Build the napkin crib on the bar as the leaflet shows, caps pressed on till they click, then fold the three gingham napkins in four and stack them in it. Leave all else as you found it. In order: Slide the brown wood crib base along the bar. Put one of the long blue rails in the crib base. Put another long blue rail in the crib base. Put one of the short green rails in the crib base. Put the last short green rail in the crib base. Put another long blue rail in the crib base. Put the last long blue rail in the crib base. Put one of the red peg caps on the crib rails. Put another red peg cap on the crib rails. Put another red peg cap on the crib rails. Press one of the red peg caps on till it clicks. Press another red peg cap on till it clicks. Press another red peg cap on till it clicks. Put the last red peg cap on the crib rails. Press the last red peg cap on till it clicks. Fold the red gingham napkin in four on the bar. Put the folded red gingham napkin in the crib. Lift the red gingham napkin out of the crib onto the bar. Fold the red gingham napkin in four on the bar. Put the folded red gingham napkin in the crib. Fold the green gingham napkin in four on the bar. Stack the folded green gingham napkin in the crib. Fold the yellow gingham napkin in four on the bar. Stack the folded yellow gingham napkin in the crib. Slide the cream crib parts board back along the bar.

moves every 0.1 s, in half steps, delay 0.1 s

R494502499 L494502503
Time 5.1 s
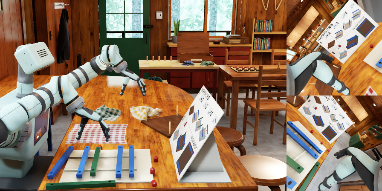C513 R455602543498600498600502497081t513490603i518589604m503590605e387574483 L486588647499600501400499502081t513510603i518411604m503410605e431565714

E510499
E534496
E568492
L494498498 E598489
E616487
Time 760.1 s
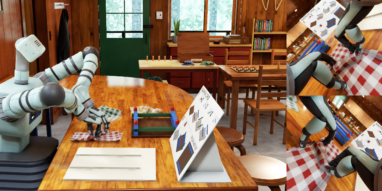C513 R442640654502600509598496522000t514528604i518538604m503538605e406570576 L443639676502600491403504523060t513497604i518424605m503424605e416556748

hold
R494504503500502500500
hold
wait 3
R496498503 L494498501
R496494503 L494494503
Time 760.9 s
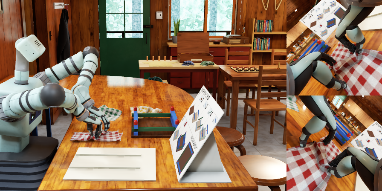C513 R442640654502600509598496521000t514528604i518538604m503538605e406570576 L443639676502600491403504523060t513497604i518424605m503424605e416556748

R493490505 L493490505
R493488505 L493488507
R493488505 L493486507
R493488505 L493486507
R494488503 L495486507
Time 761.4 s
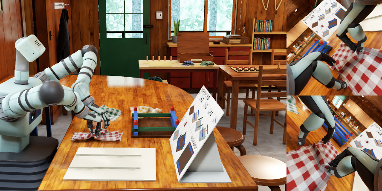C513 R442637655502600509598496521000t514528604i518538604m503538605e405568576 L443635677502600491403504523060t513497604i518424605m503424605e414554751

R496488503 L495486507
R495490505 L493488505
R493492505 L494490503
R494494503 L494494503
R494496503 L494498501
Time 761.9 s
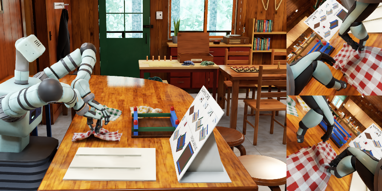C513 R442634655502600509598496521000t514528604i518538604m503538605e404566575 L443632679502600491403504523060t513497604i518424605m503424605e412552754

L494500499
L494500499
hold
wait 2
R494496503 L494500501498500502500
R493490505 L494500503496500501500
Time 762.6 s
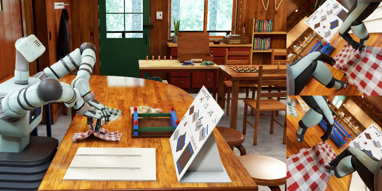C513 R442634655502600509598496521000t514528604i518538604m503538605e404565575 L443631680502600491403504523060t513497604i518424605m503424605e412551754

R495486507 L493498507494500501500
R495484507 L493496509492498501500
R493480507 L495494509492498501500
R493480507 L495496509492498503500
R495482507 L493496509492498503500
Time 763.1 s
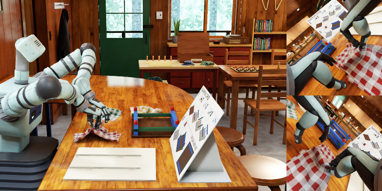C513 R442629656502600509598496521000t514528604i518538604m503538605e403563576 L443630682501599485403504522060t513497604i518424605m503424605e411553760

R495480507 L493496507494500503500
R495480507 L495496507494500503500
R495482507 L495496507492498501500
R495484507 L493496507492498501500
R493486507 L493498507494498503500
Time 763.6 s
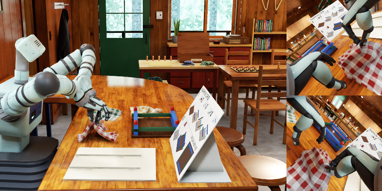C513 R442624657502600509598496521000t514528604i518538604m503538605e401560576 L443628684499597478402504521060t513497604i518424605m503424605e409555767

R493490505 L494500503
R494494503 L494500501498500500500
L494500499498500500500
hold
R496500503
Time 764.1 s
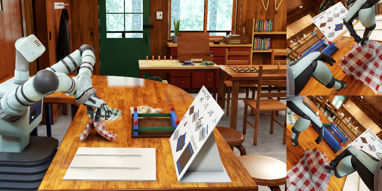C513 R442622657502600509598496521000t514528604i518538604m503538605e400558577 L443627685498596474402504520060t513497604i518424605m503424605e407556770

hold
R494500503
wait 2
L494502501496500501500t500495500i500503500m500503500
L496502503492498503500t500490500i500509500m500508500
L495504507488496502500t500487500i500513500m500512500
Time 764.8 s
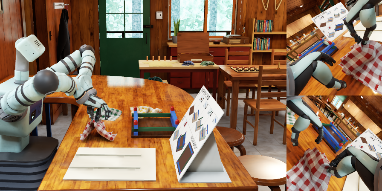C513 R442621657502600509598496521000t514528604i518538604m503538605e400558577 L443627685497596471402503520057t513495604i518426605m503426605e407557771

L495504509483496504500t500496500i500502500m500501500
L495504511481498506500t501488499i500507499m500503499
L495502511481498504500t500498500i500503500m500504500
L495504509483496504500t500495500i500505500m500504500e504528517
L495504509483496504500t501486497i500511498m500507499
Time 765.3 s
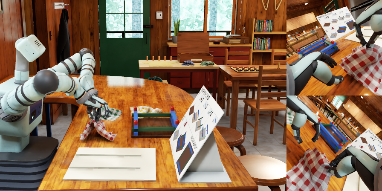C513 R442621657502600509598496521000t514528604i518538604m503538605e400558577 L443627688495590456401503517034t513483604i518437605m503435605e405563780

L495504509481496504500t500501500i500500501m500500501
L495504509481496506500i500498501m500501501
L497504510483498506500i500495501m500499501
L497504510483498504500
L495506509481496504500
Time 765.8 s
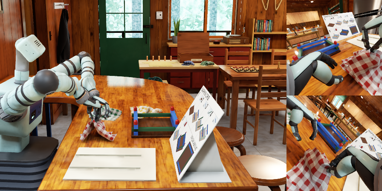C513 R442621657502600509598496521000t514528604i518538604m503538605e400558577 L444627691493581441401502513033t513483604i518438606m503437606e400569788

L495506507481496504500
L495504505485498504500
L493504505487498504500
L494504503490498503500
L494506501494498501500
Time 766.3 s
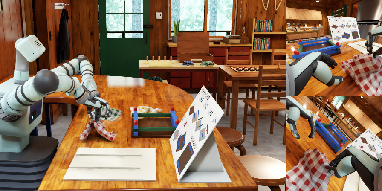C513 R442621657502600509598496521000t514528604i518538604m503538605e400558577 L444628693493571430401500510034t513484604i518438605m503437606e396575794

hold
hold
hold
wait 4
L493506489
L492508481
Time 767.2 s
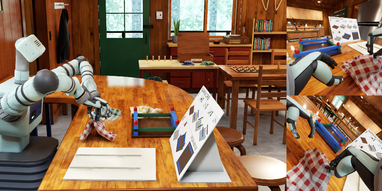C513 R442621657502600509598496521000t514528604i518538604m503538605e400558577 L444628693493570428400500510034t513484604i518438605m503437606e396577795

L493512473
L492514467
L490516465498500500500
L492518467
L492520469
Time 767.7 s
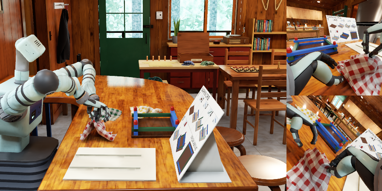C513 R442621657502600509598496521000t514528604i518538604m503538605e400558577 L443631686493569428400500510034t513484604i518438605m503437606e403581791

L491522473e539520465
L493520479e532512468
Re517514508 L492514485e527510475
L493508491e519510480
hold
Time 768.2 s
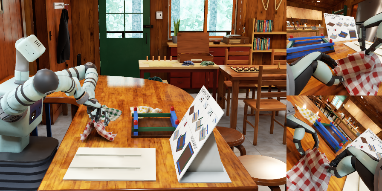C513 R442621657502600509598496521000t514528604i518538604m503538605e400558577 L443635680493569428400500510034t513484604i518438605m503437606e409585785

hold
hold
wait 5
Lt500495501i500505500m500506500
hold
Lt500495500i500505500m500506499
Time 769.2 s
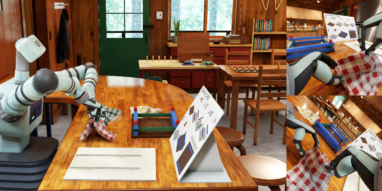C513 R442621657502600509598496521000t514528604i518538604m503538605e400557577 L443635680493569428400500510029t513482605i518440605m503440606e409585785

Lt500494500i500505500m500506500
Lt500495500i500505500m500506500
Lt500496500i500506500m500505500
Lt500495500i500506500m500506500
Lt500495500i500506500m500506500
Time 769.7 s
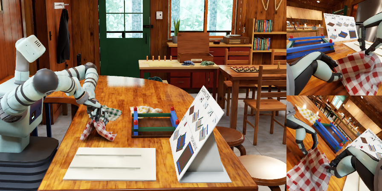C513 R442621657502600509598496521000t514528604i518538604m503538605e400557577 L443635680493569428400500510014t513475605i518448606m504448606e409585785

Lt500495500i500506500m500506500
Lt500494500i500506500m500506500
Lt500494500i500506500m500506500
Lt500494500i500507499m500506500
Lt500493499i500507498m500506499
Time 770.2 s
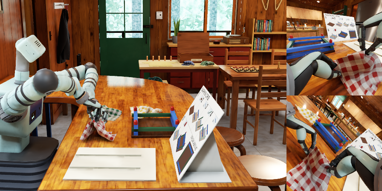C513 R442621657502600509598496521000t514528604i518538604m503538605e400557577 L443635680493569428400500510000t513469605i518455606m503457606e409585785

Li500503499m500503499
Lt501483494i499510496m501507496
Lt502472488i497516492m501510494
Ri497482490 Lt504465483i497521489m501513492
hold
